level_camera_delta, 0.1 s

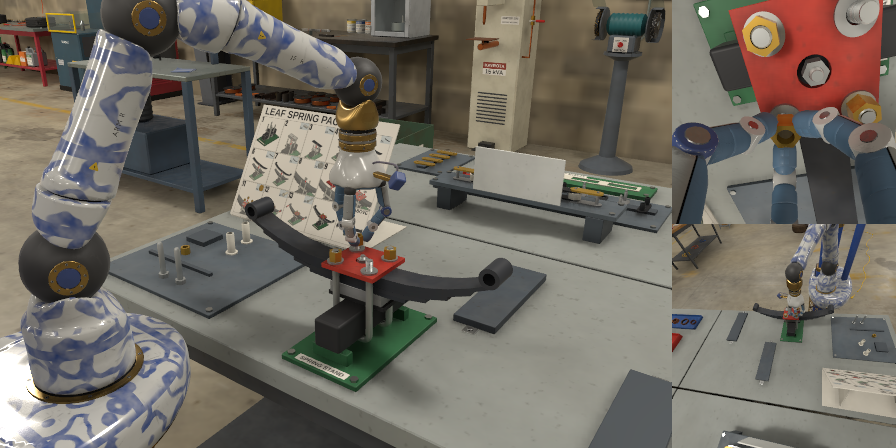R 29 404 950, 0 100 -1, -98 -1 -18, 13, tips 0 -14 146, 13 8 146, -12 8 146. Base. Camera 1441, -1 38 93, 100 2 0

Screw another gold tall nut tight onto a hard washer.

R500502500500554500487t500512494i485490491m516490490 B500500500
